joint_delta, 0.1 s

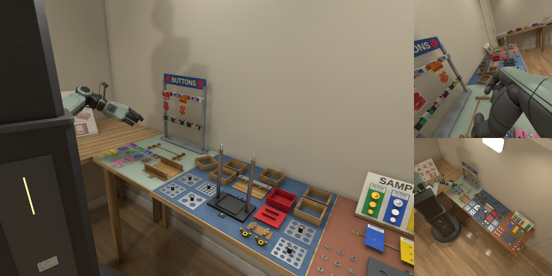R joints 45 -1 105 121 85 -43, 261 -474 204, 16 -78 -60, -98 -20 0, 33, tips 20 20 133, 21 93 134, 8 53 89, -14 48 80. Torso joints 737. Base. Camera -827 -32 552, 72 -60 -36, -63 -78 4

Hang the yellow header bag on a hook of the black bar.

R450495499531572487499i500500501m500500500r500500500 B500500500
